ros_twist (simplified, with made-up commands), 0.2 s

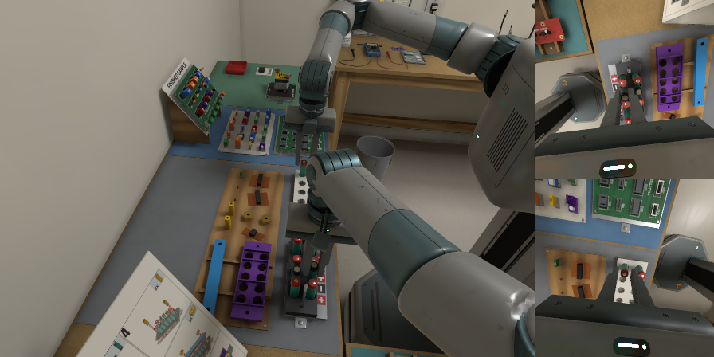R 548 -70 68, 0 0 -100, -100 -7 0, 28. L 496 298 81, 0 0 -100, 100 7 0, 17. Base. Camera 539 695 669, 11 -74 -67, -98 -17 3

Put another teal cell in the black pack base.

right_twist: {linear: {x: 0.001, y: -0.002, z: -0.024}, angular: {x: 0.00, y: 0.00, z: 0.00}}
right_gripper: {position: 0.028}
left_twist: {linear: {x: 0.001, y: -0.002, z: -0.060}, angular: {x: 0.00, y: 0.00, z: 0.00}}
left_gripper: {position: 0.008}
cmd_vel: {linear: {x: 0.000, y: 0.000}, angular: {z: 0.00}}
